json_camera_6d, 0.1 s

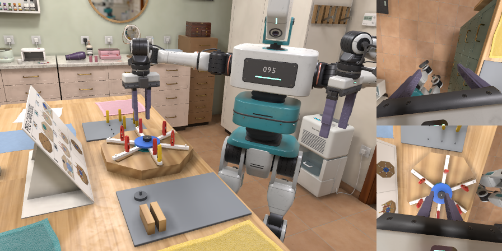R -178 -35 1119, -4 93 38, 92 -12 38, 34. L 452 10 906, -5 92 38, -76 21 -61, 115. Base. Camera 1442, 5 -92 -38
{"right": {"position": [-0.178, -0.035, 1.119], "rotation": [-0.398, -0.359, 0.844, 0.917, -0.116, 0.382], "gripper": 0.034}, "left": {"position": [0.452, 0.010, 0.906], "rotation": [0.645, 0.318, -0.695, -0.763, 0.212, -0.611], "gripper": 0.115}, "base": [0.000, 0.000, 0.000]}

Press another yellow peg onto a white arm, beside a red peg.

{"right": {"position": [-0.205, -0.047, 1.168], "rotation": [-0.397, -0.371, 0.840, 0.917, -0.115, 0.383], "gripper": 0.034}, "left": {"position": [0.452, 0.010, 0.906], "rotation": [0.645, 0.316, -0.696, -0.763, 0.212, -0.611], "gripper": 0.115}, "base": [0.000, 0.000, 0.000]}
